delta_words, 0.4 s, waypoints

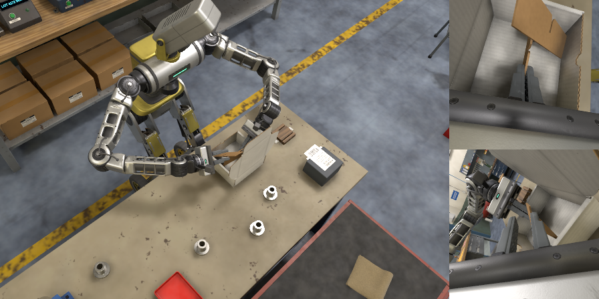R 109 1299 872, 84 25 48, 22 65 -73, 21. L 190 1374 953, -50 71 -49, -70 1 72, 2. Base. Camera 1429, 7 82 57, 100 -8 0

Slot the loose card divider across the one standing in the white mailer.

R left 1 down 18 near 7 tipaway 3 ccw 5 tipright 4 L down 1 tipaway 0 close 2 B500500500
